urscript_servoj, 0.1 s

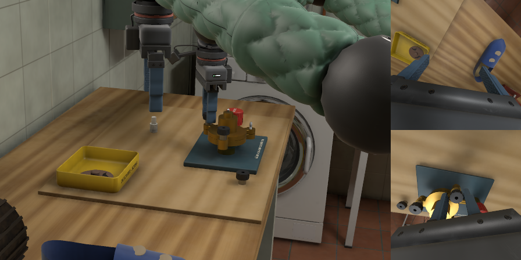R joints -46 110 50 124 102 -84 -135, 606 -401 97, 0 0 -100, 6 -100 0, 34. L joints 107 21 -87 92 -74 98 -108, 764 -57 247, 0 0 -100, 0 100 0, 110. Torso joints 563. Camera 854 987 553, -15 -93 -33, -99 14 4
servoj([-0.8098, 1.9135, 0.8652, 2.1667, 1.7720, -1.4616, -2.3576]) # right
rq_move(177) # right
servoj([1.8618, 0.3709, -1.5249, 1.5986, -1.2996, 1.7090, -1.8890]) # left
rq_move(0) # left
set_torso([0.563])

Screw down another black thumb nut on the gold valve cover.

servoj([-0.8289, 1.9071, 0.8896, 2.1678, 1.7677, -1.4718, -2.7129]) # right
